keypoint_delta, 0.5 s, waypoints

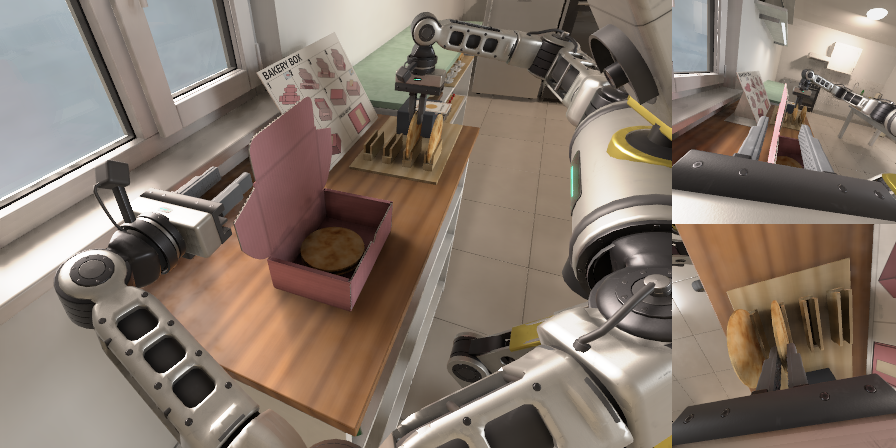R 186 400 921, -2 100 1, -90 -2 43, 10. L -163 263 434, 40 0 92, 92 -2 -40, 43. Base. Camera 525, -3 63 78, 100 5 0

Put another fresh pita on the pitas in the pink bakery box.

R501443499496500502504500498 L501500500500500499499500499 B500500500
